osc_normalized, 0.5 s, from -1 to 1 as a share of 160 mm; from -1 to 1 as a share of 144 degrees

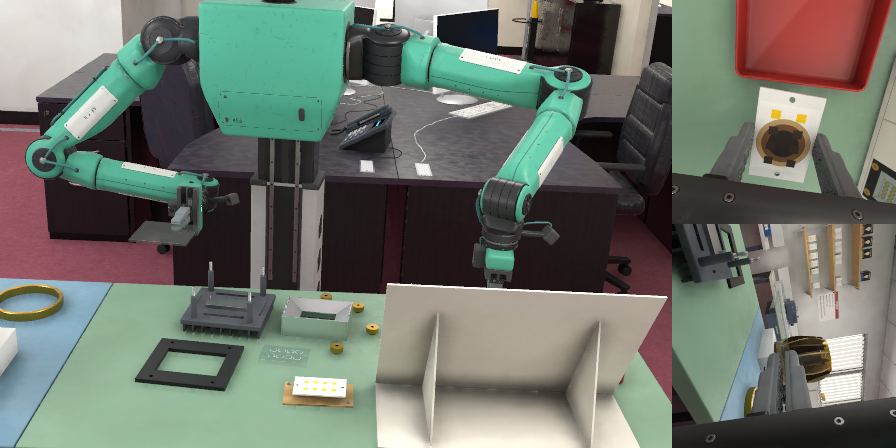R 301 -169 125, 100 0 0, 0 1 100, 4. L 515 505 104, -1 -1 -100, 100 0 -1, 55. Base. Camera 2004 375 805, -93 -11 -35, -13 99 4

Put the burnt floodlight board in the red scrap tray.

[0.001, 0.002, 0.000, 0.000, 0.000, 0.000, 0.99, 0.038, 0.709, -0.054, 0.000, -0.002, 0.000, 0.18, 0.000, 0.000, 0.000]
